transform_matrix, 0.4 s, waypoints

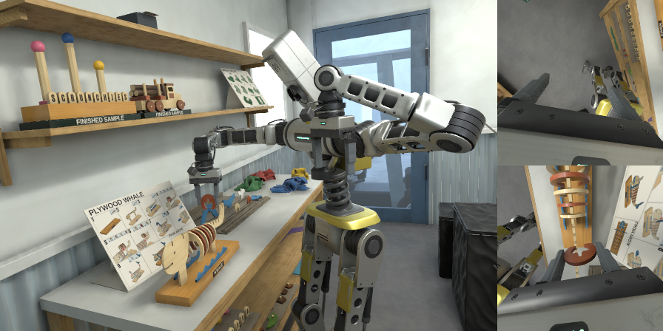R 427 -177 220, 1 -1 -100, 83 -56 1, 56. L 248 328 390, 0 0 -100, 0 -100 0, 110. Base. Camera 756 973 553, -40 -90 -18, -91 41 -9
right matrix: 0.561 0.828 0.005 0.427 0.828 -0.560 -0.011 -0.177 -0.006 0.010 -1.000 0.220; gripper: 0.056
left matrix: 1.000 0.000 0.000 0.248 0.000 -1.000 0.000 0.328 0.000 0.000 -1.000 0.390; gripper: 0.110
base: 0.000 0.000 0.000

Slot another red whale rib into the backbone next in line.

right matrix: 0.691 0.723 0.003 0.439 0.723 -0.691 -0.005 -0.145 -0.002 0.005 -1.000 0.198; gripper: 0.046
